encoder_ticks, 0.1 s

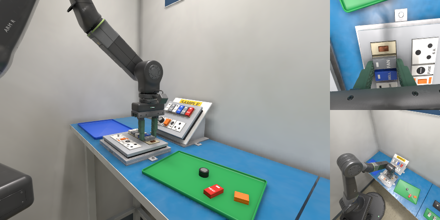R joints 30 41 89 0 50 86, 454 -298 50, 0 0 -100, -90 43 0, 41. Torso joints 452. Camera -59 -587 248, 90 40 -17, 41 -91 4
2384,2511,3058,2049,2621,3026,41,452

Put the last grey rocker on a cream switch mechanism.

2384,2511,3058,2048,2622,3027,56,452
